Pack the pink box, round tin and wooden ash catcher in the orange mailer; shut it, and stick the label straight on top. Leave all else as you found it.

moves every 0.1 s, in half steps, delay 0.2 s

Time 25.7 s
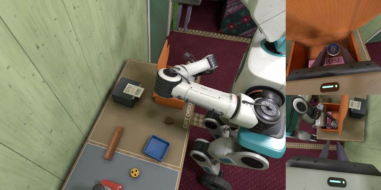C554 R541650456488594468408502539028e613619500 L525705417438575521532500595060e515628355

hold
hold
L505482497
L510460497
L515432494
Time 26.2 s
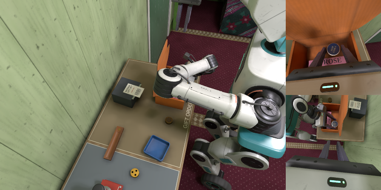C554 R541650456488594468408502539028e613619500 L525704417438575521532500595066e515628355

L521412492
L523404491e517424493
L522408490499502498500e524412486
L513414478496508498500e510430457
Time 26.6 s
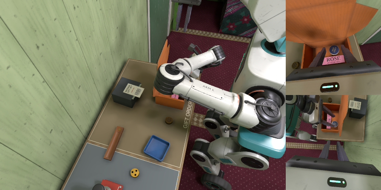C554 R541650456488594468408502539028e613619500 L530684415438575521532500595066e516616354

L504418463494516494500
L492422447495524491500
L483428436494530490497
L475434431494534490500
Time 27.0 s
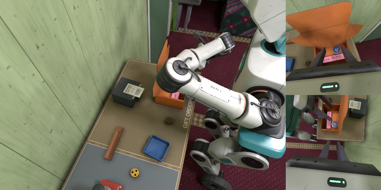C554 R541650456488594468408502539028e613619500 L530666406445579527546501589066e516605337

L470442429494536490500
L464452428495536491500
L459462427497536490500
L450474427500536493500
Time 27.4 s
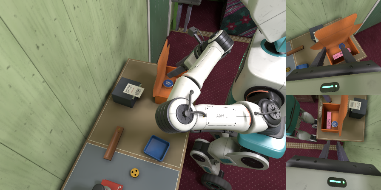C554 R541650456488594468408502539028e613619500 L525655393458583536565500576063e516611303

L443486427504536495497
L434500428507536496500
L429512431510536497500
L426524434511534498500
